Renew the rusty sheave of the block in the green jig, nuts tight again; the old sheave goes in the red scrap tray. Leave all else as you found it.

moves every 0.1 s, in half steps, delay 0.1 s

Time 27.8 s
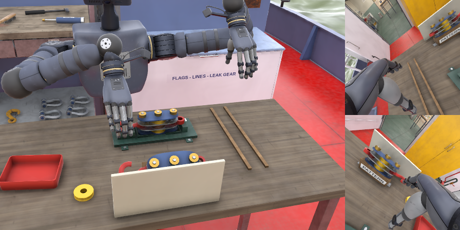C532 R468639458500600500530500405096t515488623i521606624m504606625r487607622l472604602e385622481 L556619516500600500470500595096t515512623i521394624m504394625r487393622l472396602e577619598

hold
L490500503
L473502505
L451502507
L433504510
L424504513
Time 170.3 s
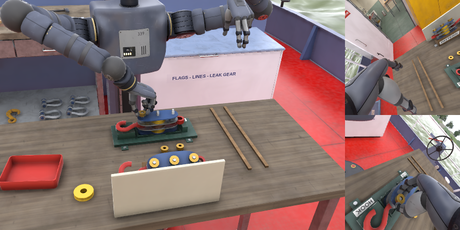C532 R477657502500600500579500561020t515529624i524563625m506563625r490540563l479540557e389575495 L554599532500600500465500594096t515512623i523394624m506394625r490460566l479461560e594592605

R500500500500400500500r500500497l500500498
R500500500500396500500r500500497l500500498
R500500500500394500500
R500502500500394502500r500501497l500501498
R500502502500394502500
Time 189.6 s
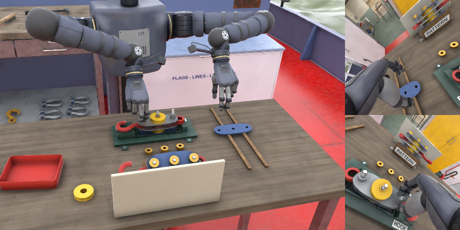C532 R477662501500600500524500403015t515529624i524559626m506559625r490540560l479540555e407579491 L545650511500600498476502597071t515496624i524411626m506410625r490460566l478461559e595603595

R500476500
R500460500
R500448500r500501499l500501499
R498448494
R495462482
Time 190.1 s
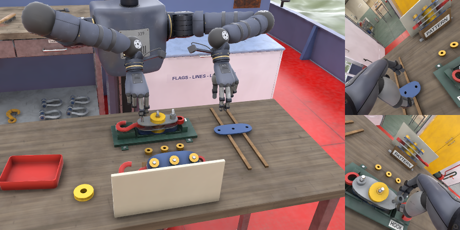C532 R478655501500600500524500403015t515529624i524559626m506559625r490541558l478541552e404575493 L545650511500600498476502597071t515496624i524411626m506410625r490460566l478461559e595603595

R492482461r499501499
R488500437
R484518423
R483534417
R485546419e471538488
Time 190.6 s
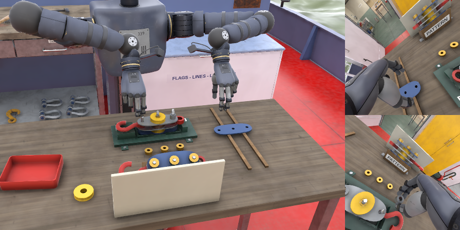C532 R475651489500600500524500403015t515529624i524559626m506559625r490542557l478542552e395577493 L545650511500600498476502597071t515496624i524411626m506410625r490460566l478461559e595603595

R484556423t501510497i499495498r500501499l500500499e479536489
R486560435t501511497i499494498m500496499e487536489
R489556449e493534490
R494554466i499493498
R497556484
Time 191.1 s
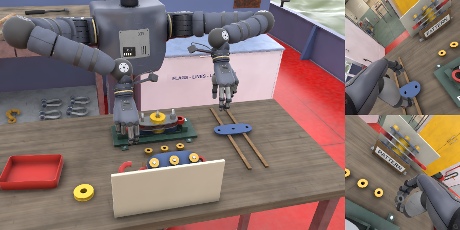C532 R471665470500600500525500403015t515530624i524560626m506559625r490543556l478542551e390587490 L545650511500600498476502597071t515496624i524411626m506410625r490460566l478461559e595603595

R500552498t500507498i499495498m500497498
R500538502
R500522502m500497499
Rt501508498m500498499
hold
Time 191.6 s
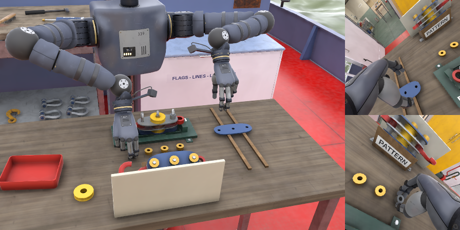C532 R471677468500600500524500403015t515529624i524559625m506559625r490543556l478542551e392594488 L545650511500600498476502597071t515496625i524411626m506410625r490460566l478461559e595603595

R500500500
hold
R500500500t501504499i500498499m500499499 Lt500492500i500507500m500508500
Rt500499500i500499500m500499500 Lt500488500i500511500m500512500
Rt500498500i500501500m500501500 Lt500489500i500511500m500512500
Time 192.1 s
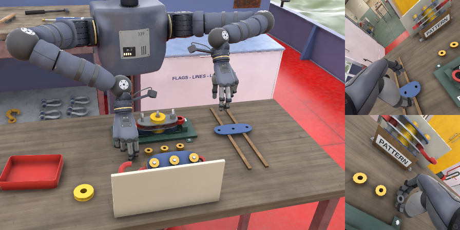C532 R471677468500600500524500403015t515529624i524560625m506559625r490543556l478542551e392594488 L545650511500600498476502597068t515495625i524412626m506412626r490460566l478461559e595603595

Rt500497500i500503500m500503500 Lt500490500i500512500m500511500
Rt500497500i500504500m500505500 Lt500492500i500505500m500505500
Rt500493500i500510500m500511500r500499502l500500501 Lt500498500i500505500m500505500
Rt500486500i500517500m500518500r500497503l501497503 Lt500497500m500502500
Rt500479500i500523500m500523500r500498506l500499504 Lt500498499i500503499m500503499
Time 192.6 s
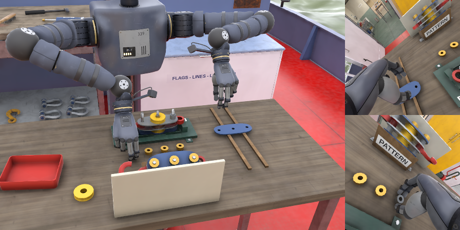C532 R471677468500600500524500403026t515524624i524565625m506565625r490543556l478542551e392594488 L545650511500600498476502597038t515480625i524426626m506427626r490460566l478461559e595603595

Rt500483500i500520500m500519500r500499504l501498504 Lt500490498i499506499m500505498r500499498l500499498
Rl501500505 Lt500499500i500501500m500500499r500500501l501500500
Rr500500502 Li500499501m500498501r500500501
Ri500501500r500500502 Ll500500501
Rr500500502l500500502 Lm500499501
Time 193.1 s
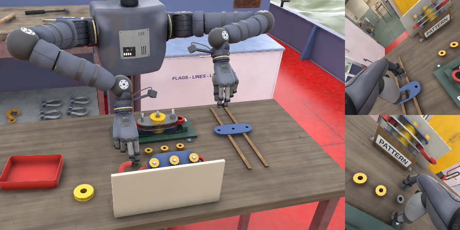C532 R471677468500600500524500403072t515503624i524590625m507590625r490540562l479539558e392594488 L545650511500600498476502597032t515476624i523430625m506430625r490460566l479461559e595603595

Rr500500502
Rr500500502
Rr500500502
L490500499
L470500498
R500490500 L444502497
R500472500 L418504495502500500500
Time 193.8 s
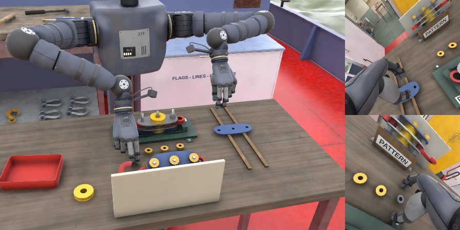C532 R471677468500600500524500403073t515503624i524590625m507590625r490540566l478539560e392594488 L543650511500600498476502597034t515478624i524429626m506428625r490460566l478461559e595603593

R492452500 L404506494502498500500e470478404
R476438499500504500500 L400506496502498500500e458474397
R454436497500508500500 L400504496
R428446498502514500500 L404504496
R410454497502518500500 L418504497502500500500
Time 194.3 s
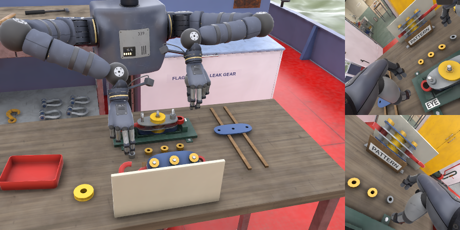C532 R466665468500600499522499402073t515503624i524590625m507590625r490540566l478539560e385587491 L518651509500600499475501597034t515478624i524429626m506428625r490460566l478461559e586598568

R404458498500518500500e413490545 L440506497
R408460499500518500500e417494549 L464504498
R412460499500518500500e423506550
R424466498500516502500e433510544 L500500502
R444476499500510502500e454508533
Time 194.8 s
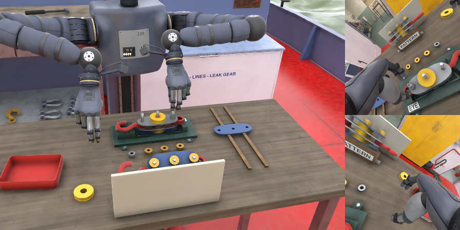C532 R442653467501600500505500400073t515503624i524590625m507590625r490540566l478539560e362586504 L504652509500600500475500597034t515478624i524429626m506428625r490460566l478461559e576597555

R466486498502506502500
hold
hold
R502500500
hold
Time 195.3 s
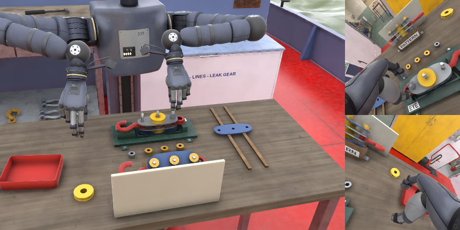C532 R434650467500600500500500400073t515503624i524590625m507590625r490540566l478539560e355587509 L505652509500600500475500597034t515478624i524429626m506428625r490460566l478461559e576597555

L500506500
L498520498
L500534496
L500542496e500516494
L500540498
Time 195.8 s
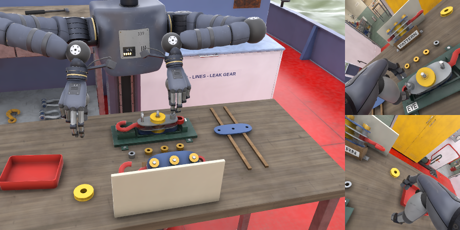C532 R434650467500600500500500400073t515503624i524590625m507590625r490540566l478539560e355587508 L505656508500600500475500597034t515478624i524429626m506428625r490460566l478461559e576599554

L498530500
L500520500
hold
hold
hold
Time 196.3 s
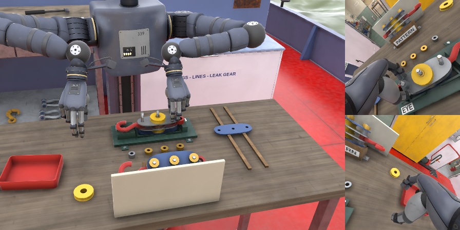C532 R434650467500600500500500400073t515503624i524590625m507590625r490540566l478539560e355587509 L505663508500600500475500597034t515478624i524429626m506428625r490460566l478461559e576602553

Lt500495500i500506500m500505500
Li500507500
Lt500495500i500507500m500506500
Lt500495500i500507500m500506500
Lt500496500i500507500m500506500
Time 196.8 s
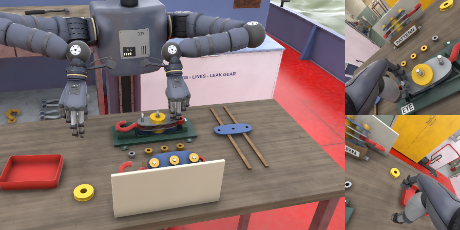C532 R434650467500600500500500400073t515503624i524590625m507590625r490540566l478539560e355587509 L505663508500600500475500597022t515473624i524436626m506434626r490460566l478461559e576602553

Lt500496500i500507499m500506500
Lt500501500i500503499m500506500
Lt500498499i500503499m500501499
Lt501492498i499504499m500502498r500500499
Lt501487497i499506499m500503498r500500497l501500497
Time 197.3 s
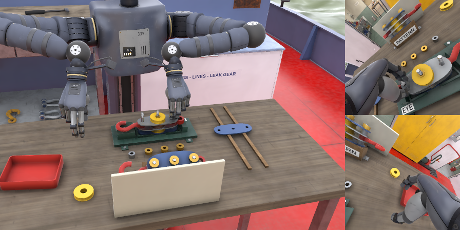C532 R434650467500600500500500400073t515503624i524590625m507590625r490540566l478539560e355587509 L505663508500600500475500597016t515472625i524442626m506440626r490460566l478461559e576602553

Li499506498m500504498
L500496500i499507498m499505498r500500497
L500492500t501489497r500500497l501499498
Lr500500497l501499498
Lr500500497l500500498
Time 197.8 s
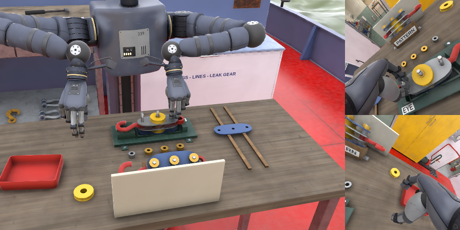C532 R434650467500600500500500400073t515503624i524590625m507590625r490540566l478539560e355587509 L504662508500600500475500597014t515470624i524443626m506440625r490460562l479460556e576602553

Lt501488497r500500497l500500498
Lm500506498l500500498
L500498500r500499497l500499498
L500484500
L500466500
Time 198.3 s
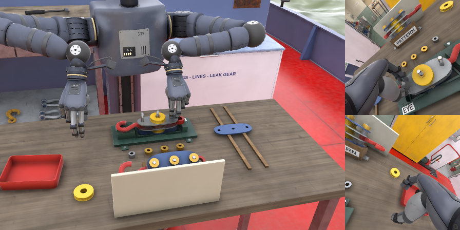C532 R434650467500600500500500400073t515503624i524590625m507590625r490540566l478539560e355587509 L504662508500600500475500597014t515470624i524443626m506440626r491459558l479460552e576602553

L500452502i498507497r499499499l500499499
L502446500
L509456490
L517472479t502488497r500498499
L534492460e515498519
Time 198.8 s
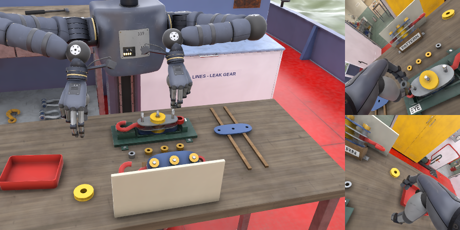C532 R434650467500600500500500400073t515503624i524590625m507590625r490540566l478539560e355587508 L506650507500600500475500597014t514470624i524443625m506440625r490458556l478458551e577596555

L547508445e519508521
L556526437e517522517
L556540435e517530513
L552552439e510536505
L547560445e508536502
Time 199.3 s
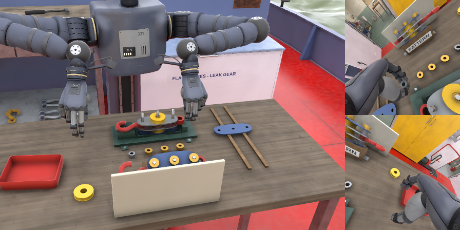C532 R434650467500600500500500400073t515503624i524590625m507590625r490540566l478539560e355587509 L519656491500600501475499597014t514470624i524443625m506440625r490457556l478458551e580600559

L539558454e502532498
L530552466e504528500
L515554481e502528498
L504556494e500530496
L500548500e500526498
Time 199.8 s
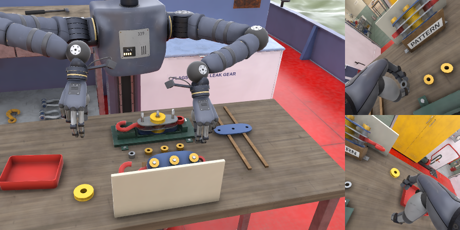C532 R434650467500600500500500400073t515503624i524590625m507590625r490540566l478539560e355587509 L527671482500600501475499597014t514470624i524443625m506440625r490457556l478458551e581608559

L498532500t503487496i499506498e500518498
L500516502e500508500
hold
hold
hold
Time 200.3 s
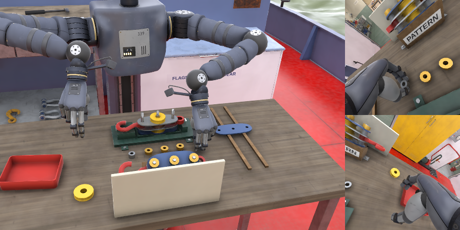C532 R434650467500600500500500400073t515503624i524590625m507590625r490540566l478539560e355587508 L527677482500600500475500597013t515470624i524442626m506440625r490457556l478458551e581612558

L500500500t501491498i499505498m500504498
Lt500497499i500502499m500501499
Lt500501500i500499500m500499500
Lt500502500i500498500m500498500
Lt500503500i500497500m500497500
Lt500504500i500496500m500496500
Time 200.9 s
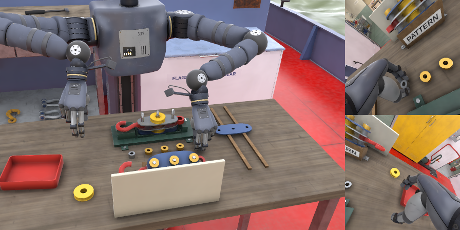C532 R434650467500600500500500400073t515503624i524590625m507590625r490540566l478539560e355587508 L527677482500600500475500597017t515472624i525441626m506439626r490457556l478458551e581612558

Lt500511500i500485500m500488500r500502504l500501501
Lt500518500i499479500m500481500r500501503l501502505
Lt500523500i499474500m500476500r500502507l500501504
Li499481500m500481500r500500504l500501503
Lr500500504l500500502
